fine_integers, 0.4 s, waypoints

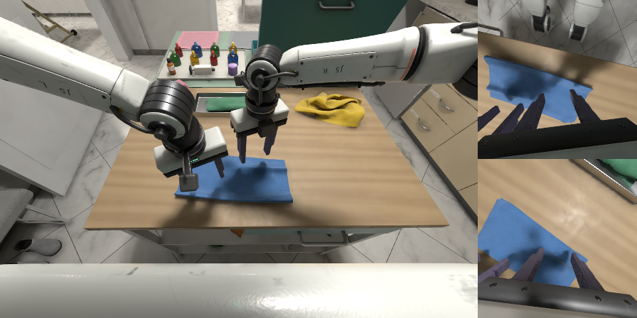R 459 -48 882, 0 0 -100, 38 -93 0, 70. L 372 84 894, 15 -4 -99, -36 93 -9, 64. Base. Head 0 55. Camera 142 0 1309, 57 0 -82, 0 -100 0
45883,-4823,88178,30832,6017,-20,6975,37196,8354,89426,-5607,29503,-1057,6423,0,0,0,-12,9616

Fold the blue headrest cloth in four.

46018,497,86970,31378,-919,-22,6975,35273,2192,87064,833,29332,-147,6723,-7,0,0,-10,9614
